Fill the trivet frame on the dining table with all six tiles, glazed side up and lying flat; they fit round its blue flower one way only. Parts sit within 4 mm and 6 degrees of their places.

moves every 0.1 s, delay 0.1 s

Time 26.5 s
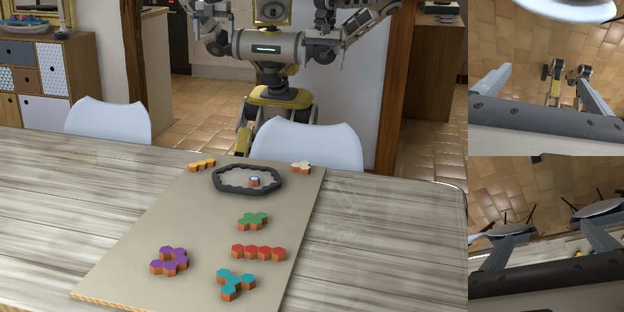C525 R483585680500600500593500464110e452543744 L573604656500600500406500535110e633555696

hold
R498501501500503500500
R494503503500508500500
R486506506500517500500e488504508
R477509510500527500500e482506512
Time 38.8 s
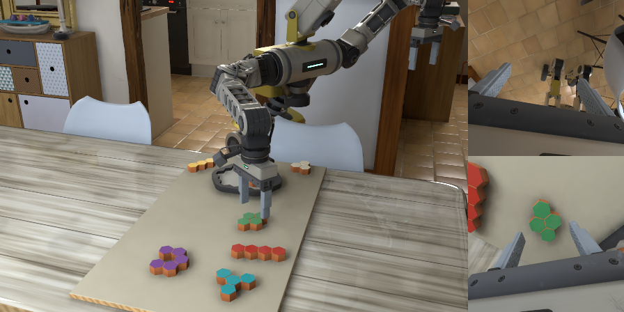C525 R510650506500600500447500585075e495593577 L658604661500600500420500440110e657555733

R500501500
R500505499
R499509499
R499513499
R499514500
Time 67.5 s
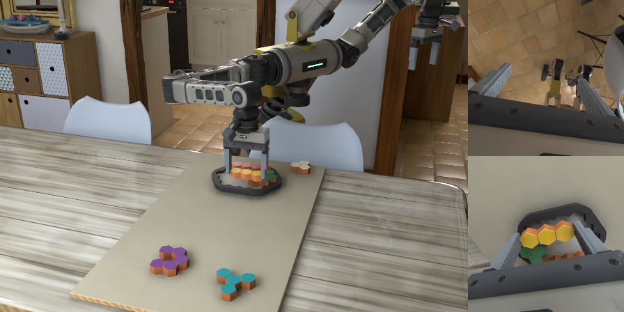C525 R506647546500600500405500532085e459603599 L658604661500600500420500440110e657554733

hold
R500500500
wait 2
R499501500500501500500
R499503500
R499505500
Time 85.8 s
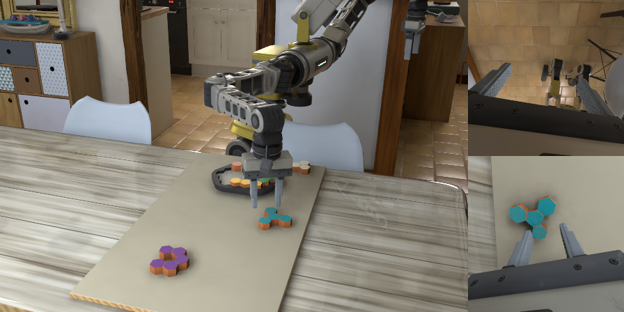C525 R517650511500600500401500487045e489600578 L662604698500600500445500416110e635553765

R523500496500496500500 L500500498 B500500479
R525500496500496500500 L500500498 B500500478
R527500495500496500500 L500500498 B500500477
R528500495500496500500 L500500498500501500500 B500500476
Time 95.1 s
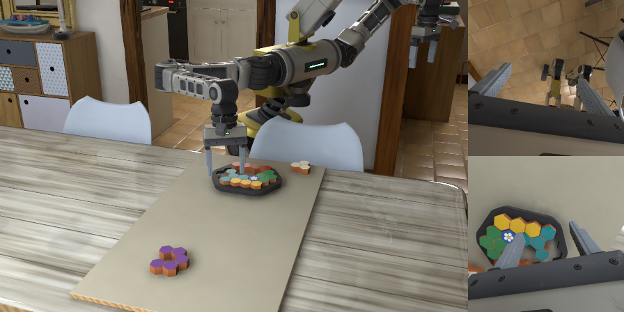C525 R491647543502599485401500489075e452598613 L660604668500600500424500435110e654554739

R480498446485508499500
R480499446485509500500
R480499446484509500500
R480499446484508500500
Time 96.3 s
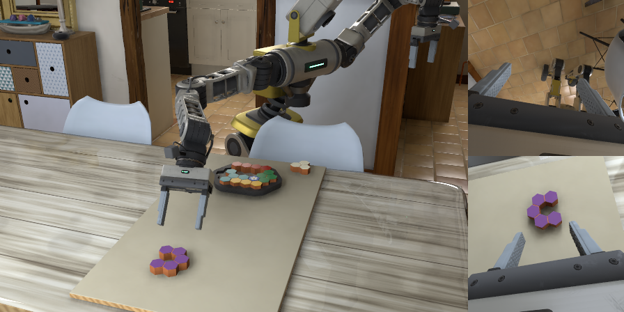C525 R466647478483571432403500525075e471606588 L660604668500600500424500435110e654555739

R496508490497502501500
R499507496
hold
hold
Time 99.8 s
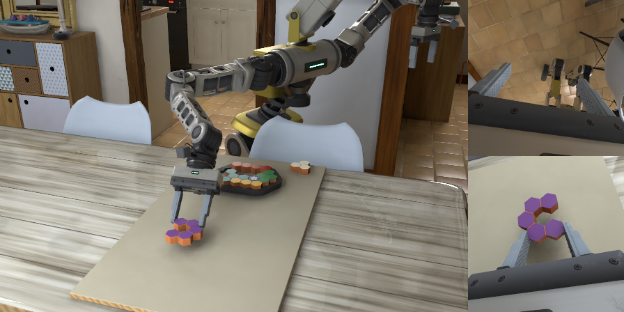C525 R473651497481569430404500526056e457601603 L660604668500600500424500435110e654555739

R516503547
R514507542
R510510530
R506512518
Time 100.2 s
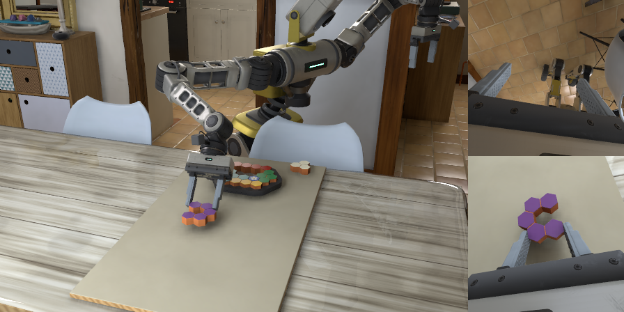C525 R479653516481569430404500526056e451597613 L660604668500600500424500435110e654554739

R503512508
R501509502
R501505500
hold
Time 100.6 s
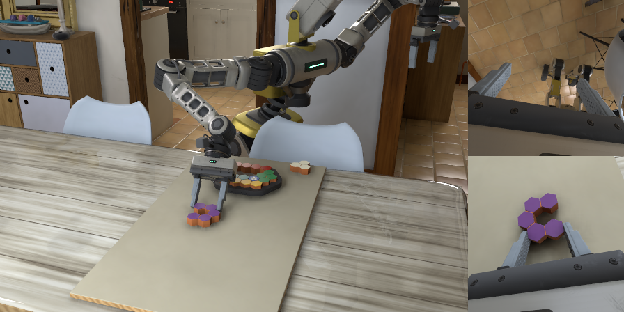C525 R480657519481569430404500526056e451597613 L660604668500600500424500435110e654554739

hold
R500501500501500500512
hold
hold
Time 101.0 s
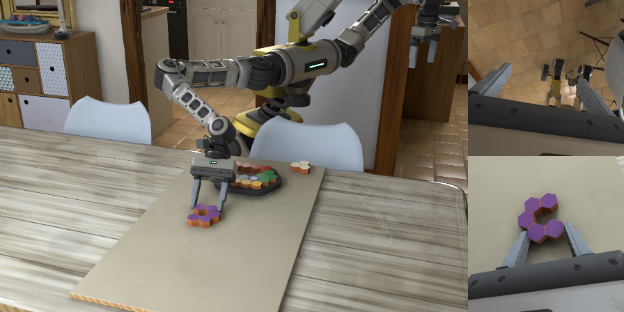C525 R480658519481569430404500526068e452597613 L660604668500600500424500435110e654555739

hold
R500493500
R500482500
R500478500501497500536
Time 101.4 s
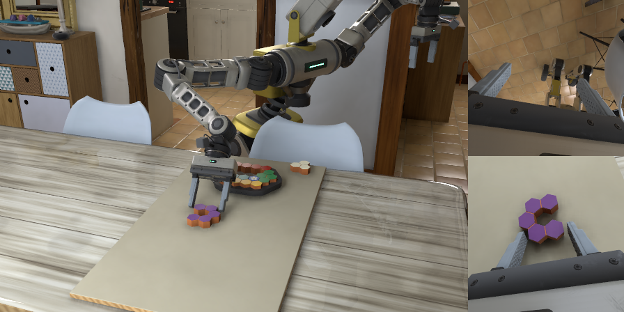C525 R481654519481569431404500526068e451597614 L660604668500600500424500435110e654555739

R499483499504494499500
R498490496510488499500
R498495494516481499500
R499497492519475499500e505506488
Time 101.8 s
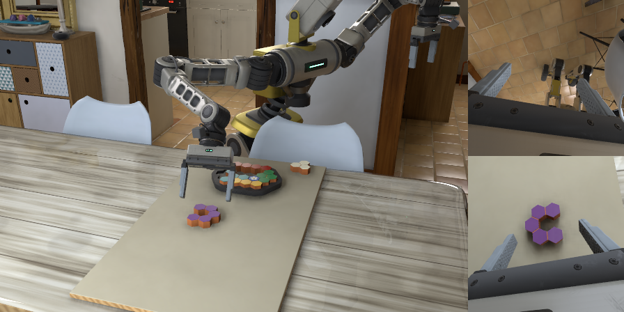C525 R480649518490577437401499513104e451595615 L660604668500600500424500435110e654555739

R500499491522471501500
R501500492523469504500
R501502493524467507500
R500502493523468509500
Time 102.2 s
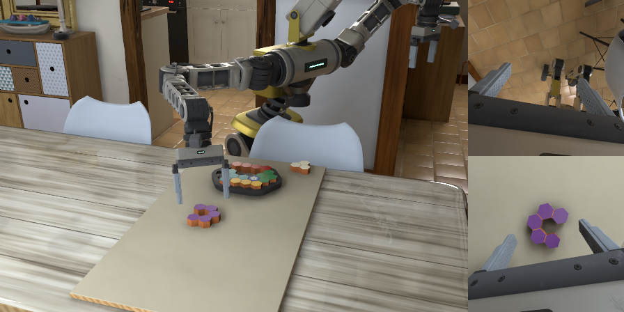C525 R480649514509593465405499470104e456599606 L660604668500600500424500435110e654554739

R499504494520470511500
R499504496516475511500
R499502497511482509500
R499501498506490507500
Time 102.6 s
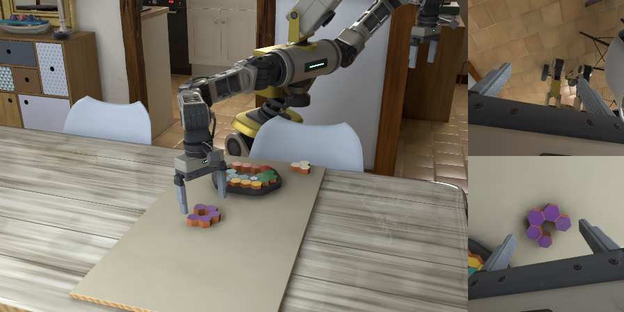C525 R480650512504600498426501432104e475606585 L660604668500600500424500435110e654554739

R498501499502496504500
hold
hold
hold
R500505500
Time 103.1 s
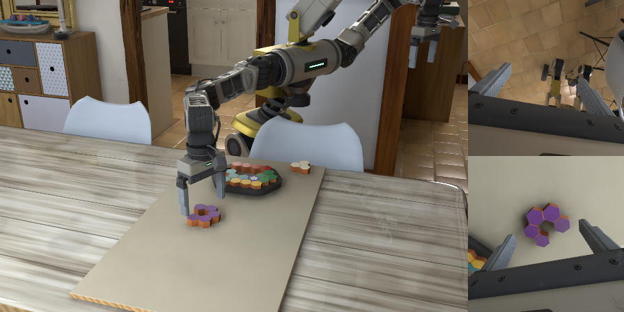C525 R480650512500600500429500430104e477606583 L660604668500600500424500435110e654554739

R500510500
R500513500
R500513499
R500511500
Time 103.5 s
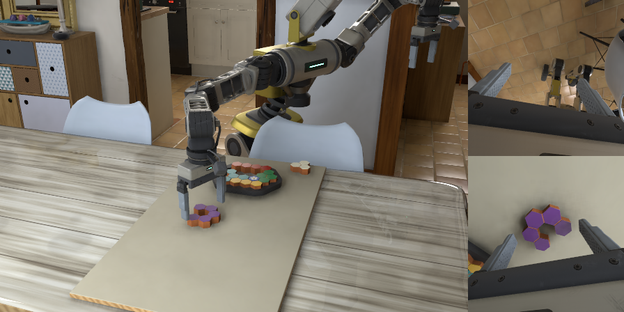C525 R480654512500600500429500430104e477607584 L660604668500600500424500435110e654554739

R500508500
R499504500
hold
hold
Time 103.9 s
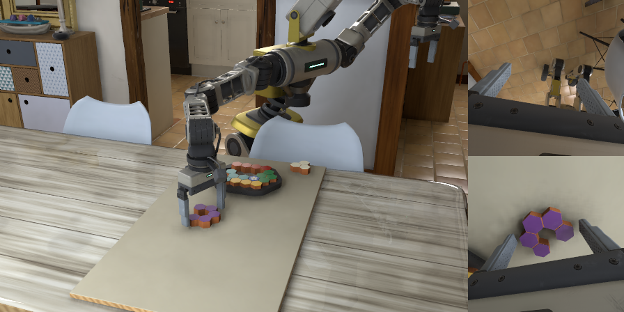C525 R479658512500600500429500430104e477607584 L660604668500600500424500435110e654554739

R500500500500500500460
R500500500500500500460
R500500500500500500460
R500500500500500500490
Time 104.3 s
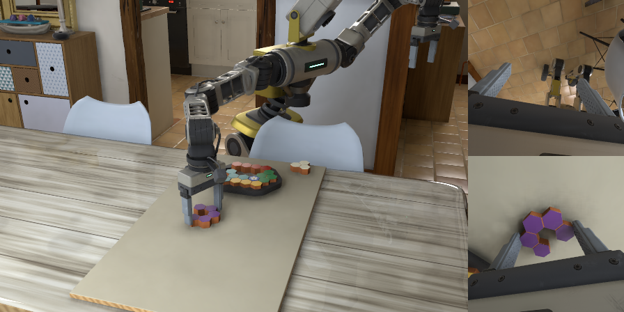C525 R479658512500600500429500430085e477607584 L660604668500600500424500435110e654554739

R500500500500500500490
R500500500500500500490
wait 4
R500490500
R501480501500499500500
R502474505500495500500
R503473511500489500500
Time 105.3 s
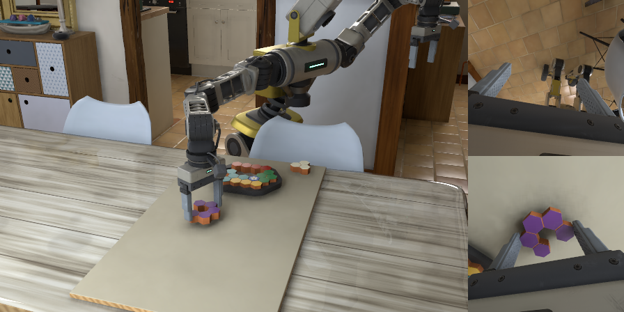C525 R480652512500600500430500429085e476606584 L660604668500600500424500435110e654554739

R506478520500478500500
R509486529500468500500
R511494535500461500500
R513497538501458500500
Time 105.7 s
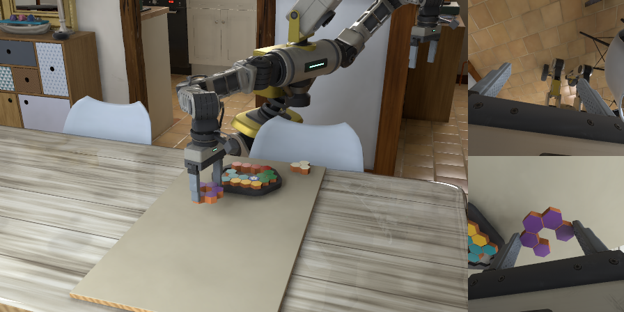C525 R483644522500600499461499408085e465603593 L660604668500600500424500435110e654554739

R513499540501457500500
R513500540501457500500e479494525
R513501540501457500500e483497523
R513500539501457500500
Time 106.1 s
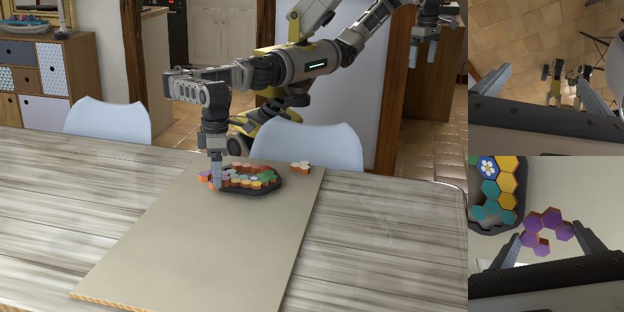C525 R488644536499600499516499401085e458600602 L660604668500600500424500435110e654554739

R513500539501456500500
R512501539501457500500
R512503537501460500500
R511505533501464500500
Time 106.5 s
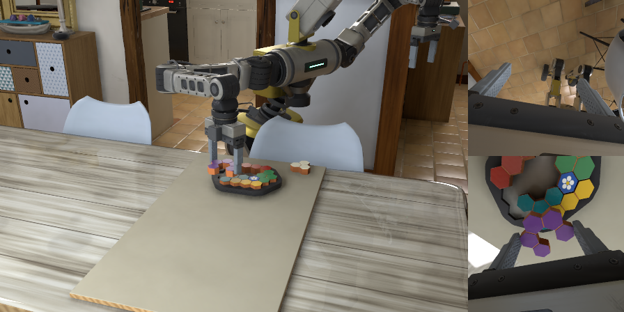C525 R493644553499600499572500431085e452598612 L660604668500600500424500435110e654554739

R508507524501473500500
R505508515501483500500
R502508506501492500500
R500506502e499504501
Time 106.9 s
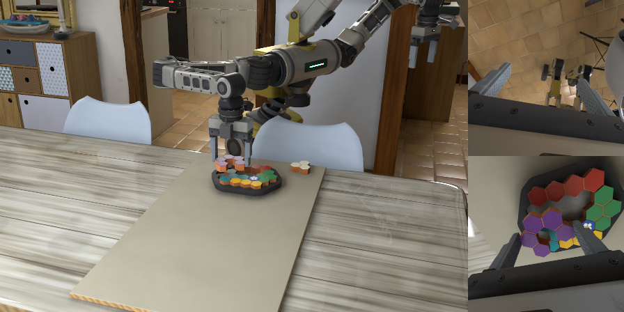C525 R497647564499600499595500467085e449597618 L660604668500600500424500435110e654554739

R500503500
hold
hold
hold
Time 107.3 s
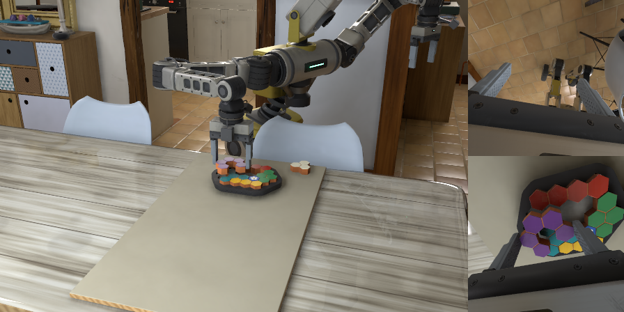C525 R497648564499600500595501468085e449598618 L660604668500600500424500435110e654554739

R500501500
R500502501
R500504501
R500505500
R500506500
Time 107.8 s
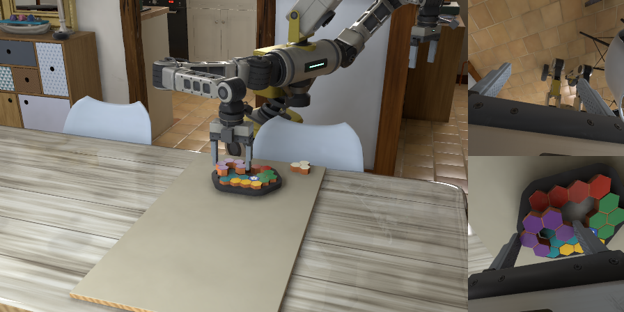C525 R497650565499600500595501468085e449598619 L660604668500600500424500435110e654554739

R500507500
R500508500
R500508500
R500506500
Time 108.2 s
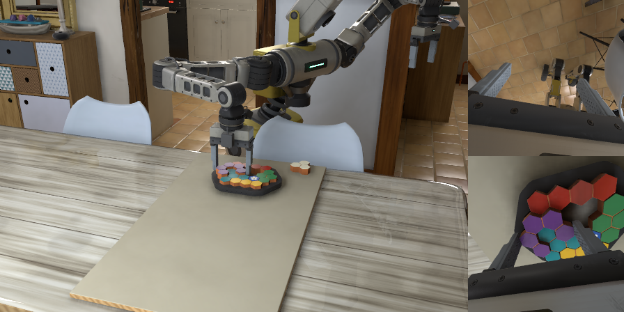C525 R497654565499600500595501468085e449597619 L660604668500600500424500435110e654554739

R500504500
hold
hold
R500501500500500500510
R500501500500500500506
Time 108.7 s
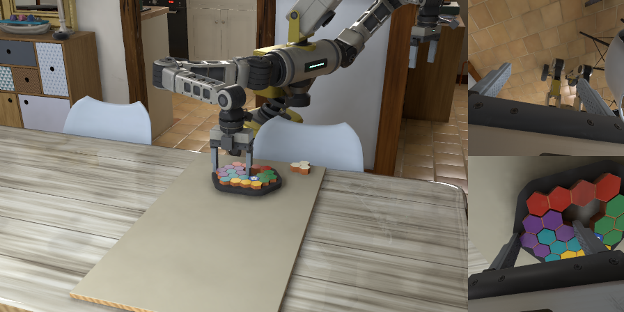C525 R497655565500600500595500468085e449597619 L660604668500600500424500435110e654554739

hold
hold
hold
hold
R500490501
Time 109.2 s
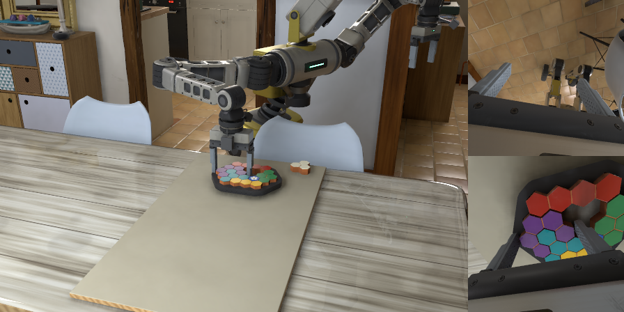C525 R497655565500600500595500468091e449597619 L660604668500600500424500435110e654554739

R501481501500500500484
R506482502500501500500
R515488503500503500500
R528493507500505500500
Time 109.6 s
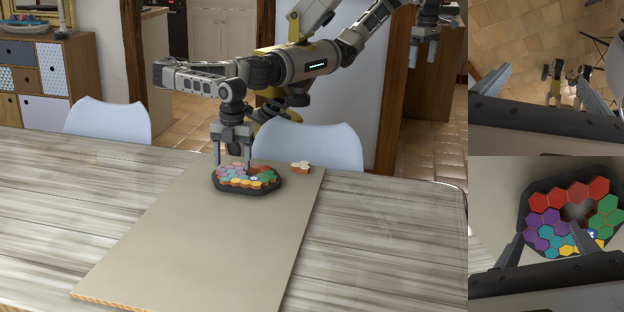C525 R499648565500600500594500466075e450597617 L660604668500600500424500435110e654554739

R540496510500506500500
R548498512500508500500
R552499514500509499500
R553500514500509499500
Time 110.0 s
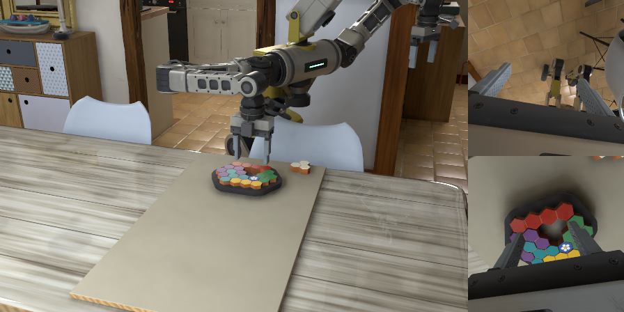C525 R517647570499600499590500457075e456600604 L660604668500600500424500435110e654554739

R553501514500509500500
R550503513501508500500
R544504511500508499500
R532506508500506499500
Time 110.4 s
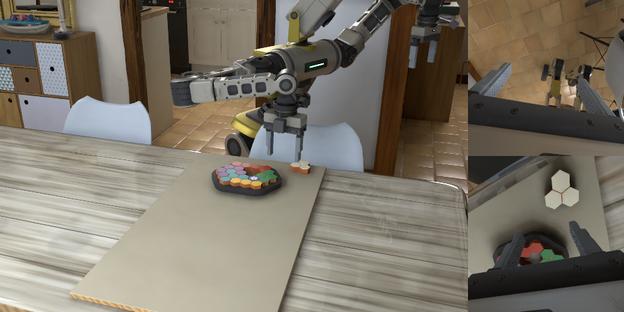C525 R539647575499600500584500446075e471605588 L660604668500600500424500435110e654554739

R520507506500503500500
R509507502
R502506500
R500503500
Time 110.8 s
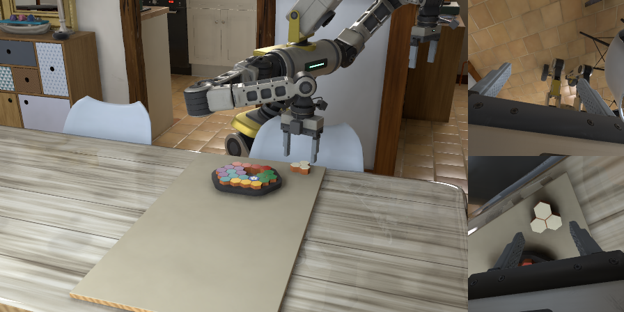C525 R546650577499600499582500442075e476607584 L660604668500600500424500435110e654554739

hold
R500500500
hold
R500501500
R500504500
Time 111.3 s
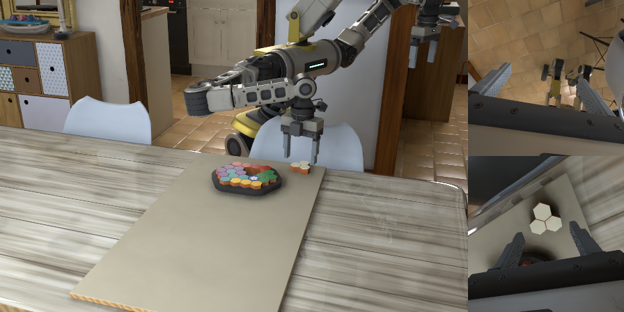C525 R546651577500600500582500442075e476607584 L660604668500600500424500435110e654554739

R500507501
R500510501
R500511500
R500509500
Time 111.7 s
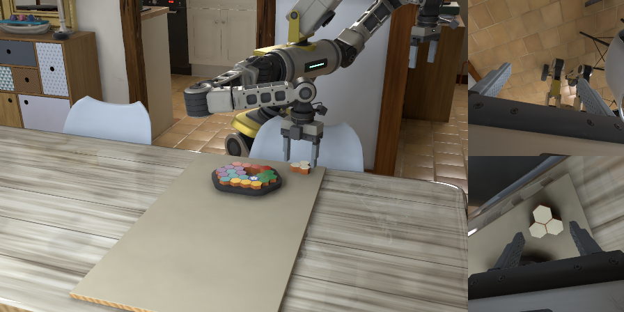C525 R547655577499600500582500442075e475608585 L660604668500600500424500435110e654554739

R500506500
R501504500
Re499497500
R500500500
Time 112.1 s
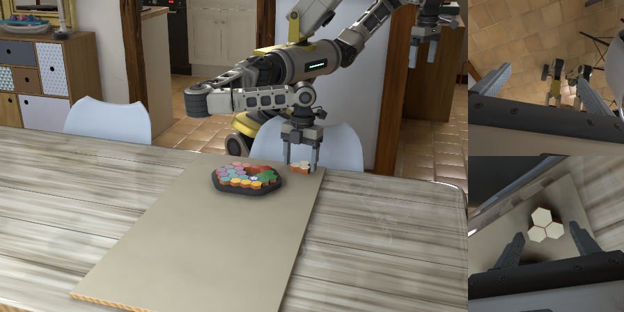C525 R547657577499600500582500442075e475608585 L660604668500600500424500435110e654554739

R500499500500500499460
R500500500500500500460
R500500500500500500460
R500500500500500500490
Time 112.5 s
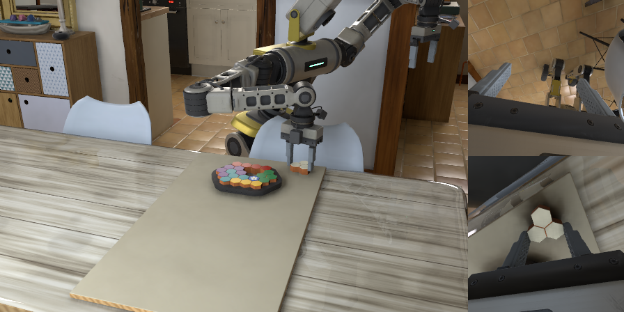C525 R547657577500600500582500442056e475607585 L660604668500600500424500435110e654554739

R500500500500500500490
R500500500500500500490
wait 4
R500490500
R499480500500501500500
R494474498500504500500
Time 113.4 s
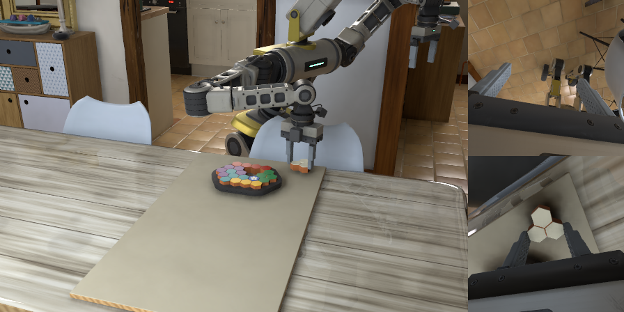C525 R547654577500600500582500442056e475607585 L660604668500600500424500435110e654554739

R486474494500508500500
R473479488500516500500
R461487484500523500500
R453494481500527500500e466492531
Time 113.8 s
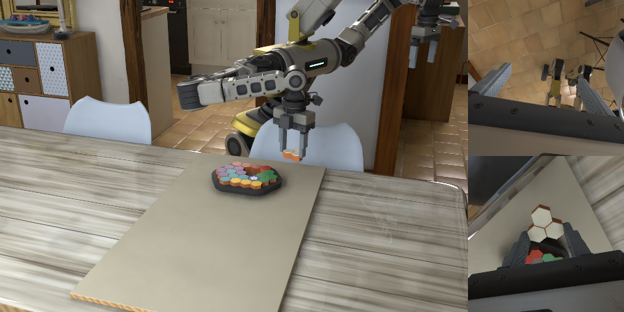C525 R538644574500600500570499428056e471604588 L660604668500600500424500435110e654554739

R450497479500529500500e470494532
R452500480500529500500
R457504482500526500500
R468507487500519501500
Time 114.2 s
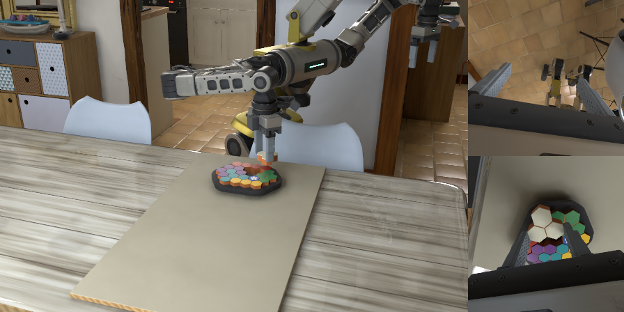C525 R517643565501600500534499406056e458601602 L660604668500600500424500435110e654555739

R480508492500512501500
R491508496
R497506499
R500503500
